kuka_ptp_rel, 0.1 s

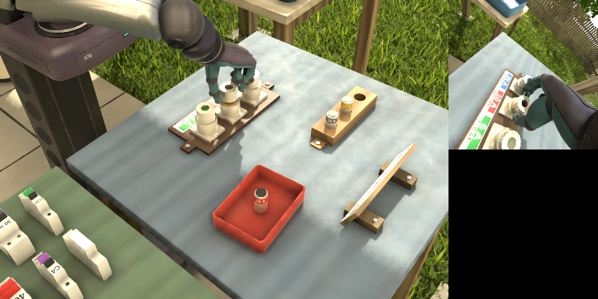R joints 59 62 76 110 147 -44 120, 455 73 69, 0 0 -100, 11 99 0, 42, tips 15 18 124, 24 75 125, 6 75 126, -10 41 64, -22 39 57. Torso joints 683. Camera 937 -513 659, -46 54 -71, 79 62 -5

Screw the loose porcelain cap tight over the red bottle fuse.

PTP_REL {A1 -2.88, A2 2.76, A3 1.08, A4 -4.06, A5 -0.50, A6 -8.25, A7 -8.02}
GRIP(41.3)
SET_little({little_x 0.0, little_y 0.1, little_z 1.0})
